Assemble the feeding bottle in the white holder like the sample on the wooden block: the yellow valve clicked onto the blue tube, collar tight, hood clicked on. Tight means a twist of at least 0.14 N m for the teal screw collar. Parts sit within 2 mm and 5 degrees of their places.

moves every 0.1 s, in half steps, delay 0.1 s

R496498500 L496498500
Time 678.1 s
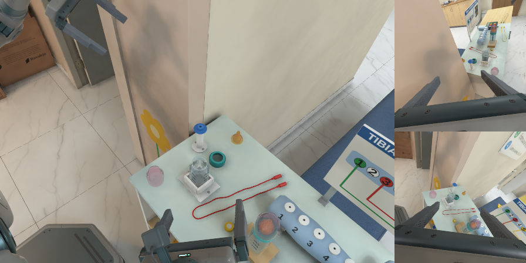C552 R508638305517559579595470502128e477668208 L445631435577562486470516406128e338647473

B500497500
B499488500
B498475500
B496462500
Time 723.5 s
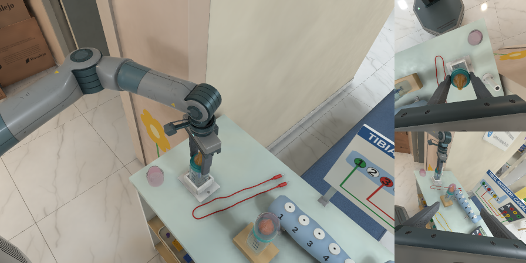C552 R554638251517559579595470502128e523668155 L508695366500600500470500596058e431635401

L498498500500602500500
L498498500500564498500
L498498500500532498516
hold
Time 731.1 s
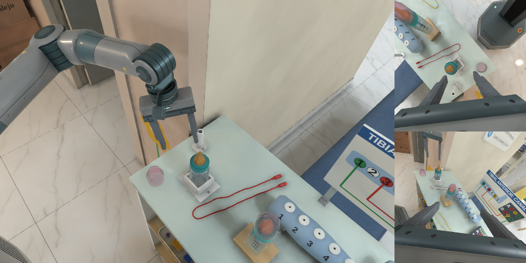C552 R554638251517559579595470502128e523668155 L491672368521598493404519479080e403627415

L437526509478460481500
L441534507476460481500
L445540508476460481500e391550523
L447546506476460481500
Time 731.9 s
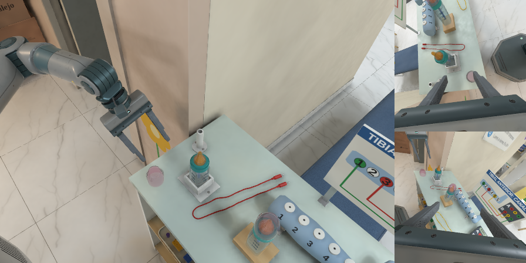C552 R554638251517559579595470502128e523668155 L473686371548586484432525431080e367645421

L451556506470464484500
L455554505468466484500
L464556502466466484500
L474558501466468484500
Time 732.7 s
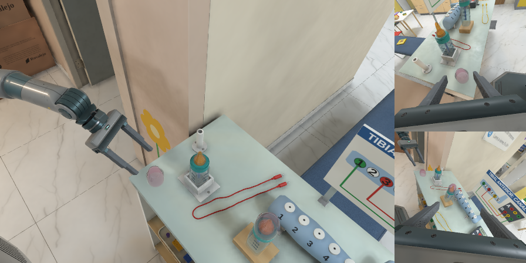C552 R554638251517559579595470502128e523668155 L465704371568570476464503407080e339662414

hold
hold
hold
hold
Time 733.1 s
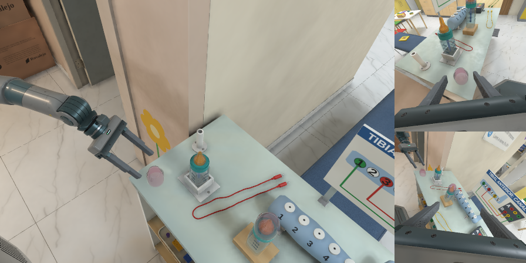C552 R554638251517559579595470502128e523668155 L466706371569568476467500406080e338663413

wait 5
L500500500
hold
hold
hold
hold
L506510497e510502501
L513522495
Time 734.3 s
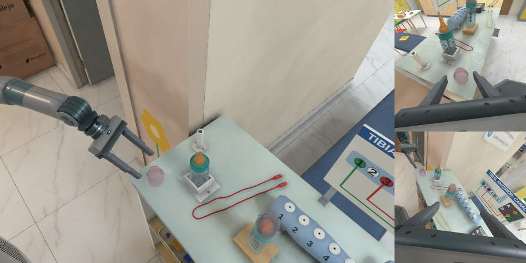C552 R554638251517559579595470502128e523668155 L466707371569568476467500406080e339664413

L523538491
L528550487498498500500
L532554488
L529550489
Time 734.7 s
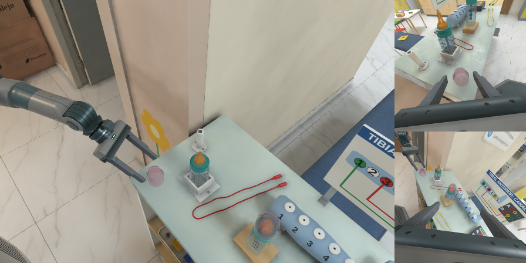C552 R554638251517559579595470502128e523668155 L470713370569568476467500405080e343669413

L523542491
L517532492
L509520495
hold
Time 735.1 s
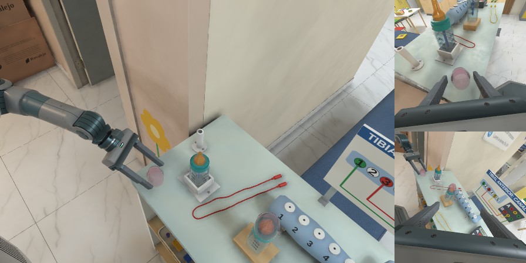C552 R554638251517559579595470502128e523668155 L474720368569568476468499405080e347674412

hold
hold
L498498500500500500460
L498498500500500500460
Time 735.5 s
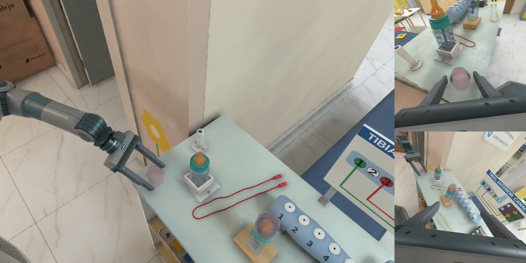C552 R554638251517559579595470502128e523668155 L474721368570568476468500405059e347674412

L498498500500500500460
L498498500500500500490
L498498500500500500490
L498498500500500500490
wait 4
L498484500
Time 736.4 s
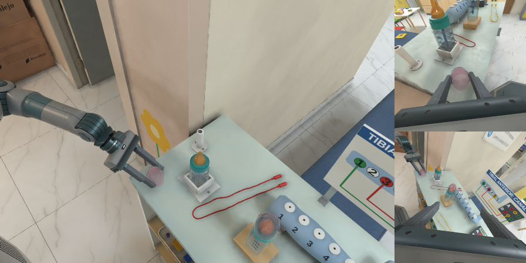C552 R554638251517559579595470502128e523668155 L474721368569568476468499405057e347674412

L500464502500496500500
L504432502500492500500e513474512
L512406501500488498500e524468515
L524386499500484498500e546462520
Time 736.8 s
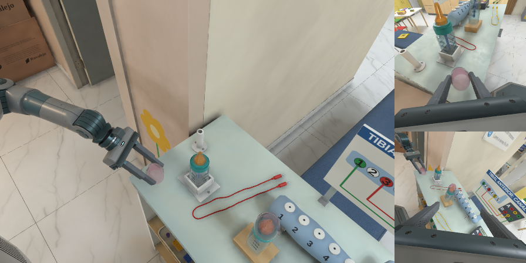C552 R554638251517559579595470502128e523668155 L476710368570568479472500404057e349671414

L538378498500482500500e570460522
L551376498500482500500e588458522
L557376497500482500500e598452522
L559376495500482500500
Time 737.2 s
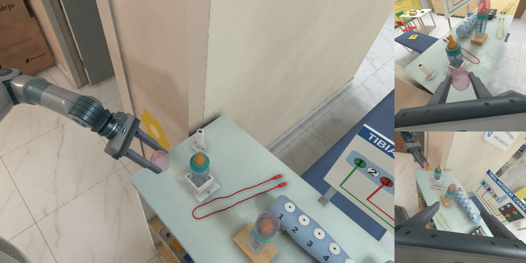C552 R554638251517559579595470502128e523668155 L484690368572568487482499402057e361664417

L563380495500482500500
L577390493500482498500
L592408491500482498500
L604432490500482498500
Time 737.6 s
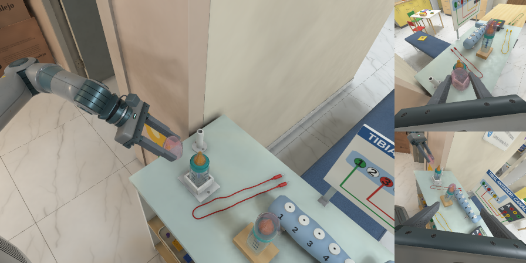C552 R554638251517559579595470502128e523668155 L495674367573568493491499400057e380655419

L604458490500482500500e625472481
L577490493500484500500
L547512497502488498500
L518518500502492498500
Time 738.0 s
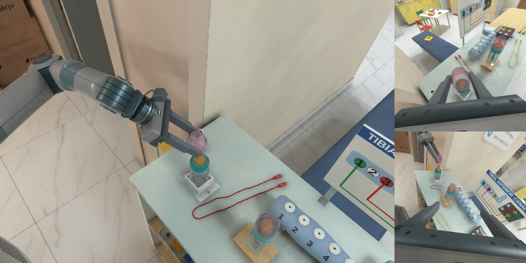C552 R555638251517559579595470502128e523668155 L510671366573568500500499400057e397652416

hold
L498504500
hold
hold
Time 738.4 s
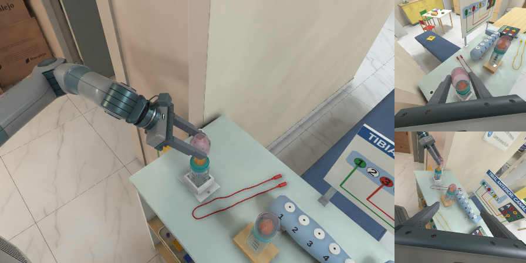C552 R554638251517559579595470502128e523668155 L510672366573568501502500400057e398654415

hold
hold
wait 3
L498512500
L498526500
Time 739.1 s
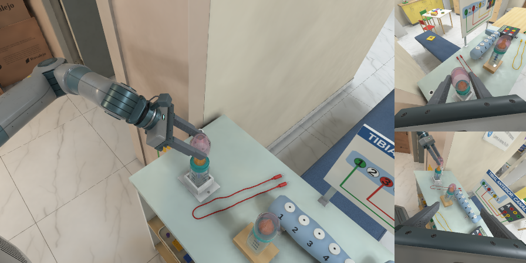C552 R554638251517559579595470502128e523668155 L511673366573568501502500400057e398654415

L498548500498500500500
L498558500
L498558500
L498550500
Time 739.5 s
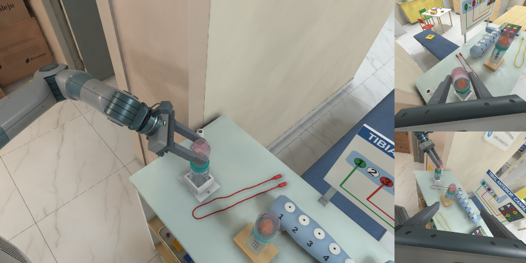C552 R554638251517559579595470502128e523668155 L511681366573568501502499400057e397660414

L498538500
L498530500500500502500
L500526502
L500524502
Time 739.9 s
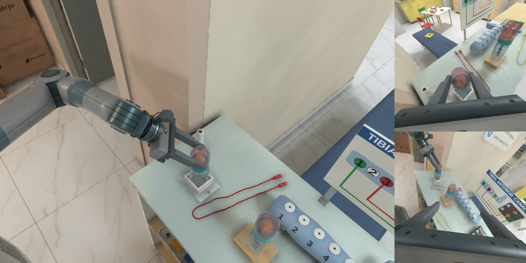C552 R554638251517559579595470502128e523668155 L511687366573568501502499400057e396664414

L500528502500500504500e500508498
L502534504499500506500e504506496
L502536504
L502534504
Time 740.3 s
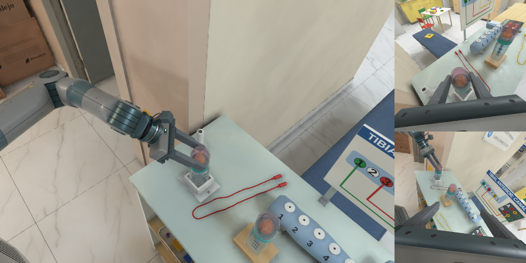C552 R554638250517559579595470502128e523668155 L511687366573568501502499400057e395664414

L500522502500500504500
L498508502500500502500
L498496500
L496486500500500500500
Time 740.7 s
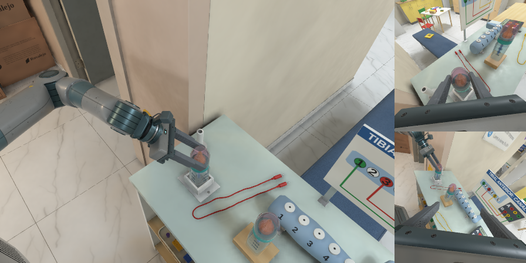C552 R555638251517559579595470502128e523668155 L511687366573568501502499400057e395664414

L496484500
hold
hold
hold
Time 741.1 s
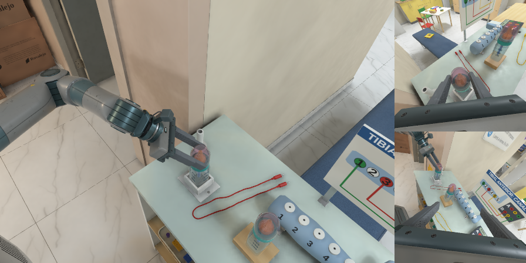C552 R554638251517559579595470502128e523668155 L511685366573568501502499400057e396663414

hold
L498498500
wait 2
L496504500
L496512500500500500523
hold
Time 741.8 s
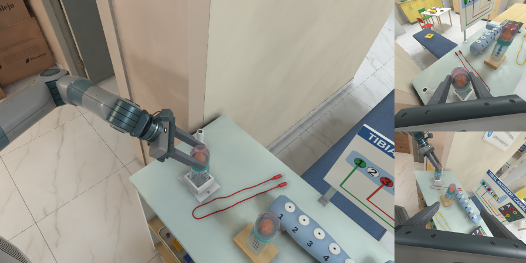C552 R554638251517559579595470502128e523668155 L511686366573568501502499400057e396663414

hold
L498502500
L496498500
L490488499
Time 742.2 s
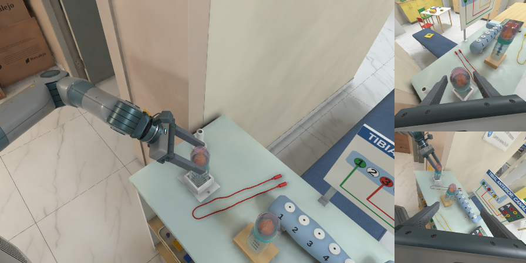C552 R554638251517559579595470502128e523668155 L511687366573568501502499400080e395664414

L480474500
L466452500
L452432500e476454517
L442412499e471438521
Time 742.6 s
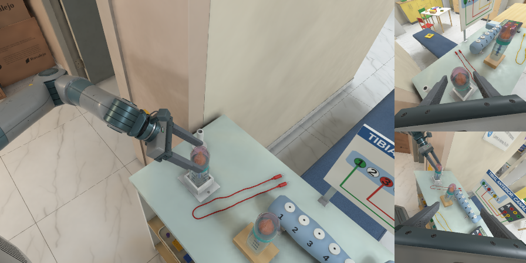C552 R554638251517559579595470502128e523668155 L507681366573568501502499400080e393660415

L436402498e469428521
L440398499e472428519
L446404500
L458422499
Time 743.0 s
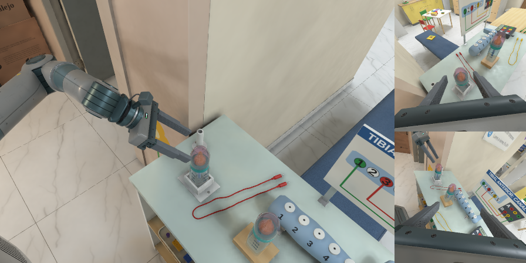C552 R554638251517559579595470502128e523668155 L498667366574568501502499400080e388649418

L470442498
L482466500
hold
hold
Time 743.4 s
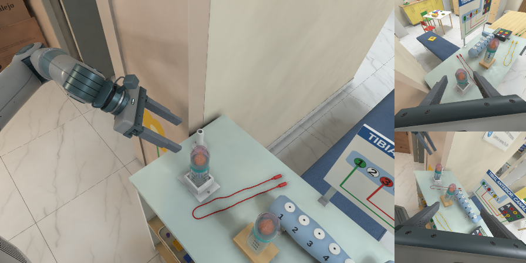C552 R554638251517559579595470502128e523668155 L493658366573568501502499400080e387644419

hold
hold
hold
L496498500
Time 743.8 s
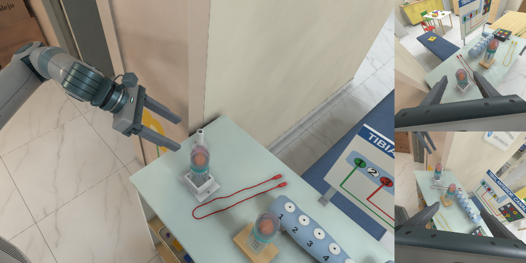C552 R554638251517559579595470502128e523668155 L493658366573568501502499400080e387644419

hold
hold
hold
hold
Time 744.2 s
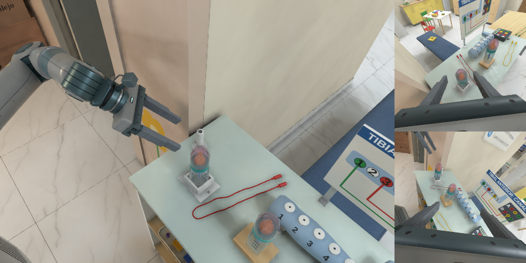C552 R554638251517559579595470502128e523668155 L493658366573568501502499400080e387643419

done
